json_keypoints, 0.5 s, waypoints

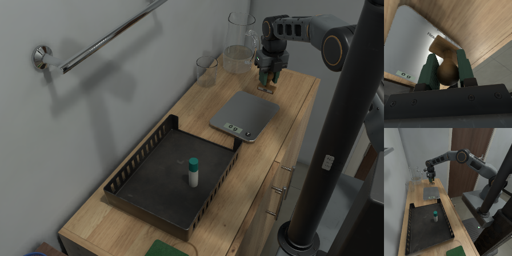R 486 431 107, 0 0 -100, 71 -71 0, 30. Camera -530 173 821, 64 35 -68, 48 -88 0
{"arm": {"points": [486.6, 431.3, 227.1, 468.5, 448.2, 107.1, 503.6, 413.2, 107.1]}}

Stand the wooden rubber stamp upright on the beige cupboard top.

{"arm": {"points": [536.9, 413.7, 197.7, 530.2, 421.2, 77.7, 543.3, 406.1, 77.7]}}
